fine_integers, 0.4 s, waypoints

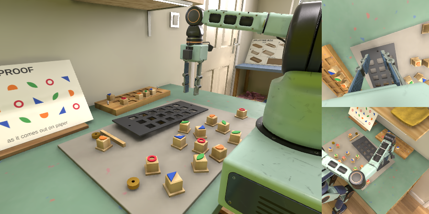R 448 -288 88, 2 0 -100, -100 5 -2, 41. Base. Camera 20 372 301, 63 -69 -36, -74 -68 0
44835,-28775,8850,-21588,22686,-230,4087,0,0,0

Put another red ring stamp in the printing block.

29391,-30653,8627,-20658,23659,-22,4088,-5,-1,0
